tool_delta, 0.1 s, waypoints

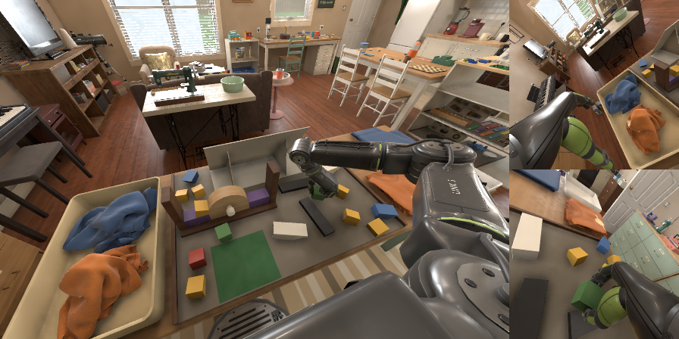R 251 526 400, 0 100 0, 98 0 -21, 40, tips 15 18 124, 24 72 125, 6 72 126, -10 42 57, -22 41 52. L -483 189 36, 0 100 0, 34 0 -94, 96, tips 15 12 123, 23 -106 124, 6 -106 125, -10 -40 66, -21 -39 60. Base. Head -20 45. Camera 1385, 0 71 71, 100 0 0

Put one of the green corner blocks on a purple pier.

R466457479500499472486t501517497i498492499m499491498r501499500l501500500 L499500500500500500500t500500500i499500500m500500500r500500500l500500500 B500500500 E503500
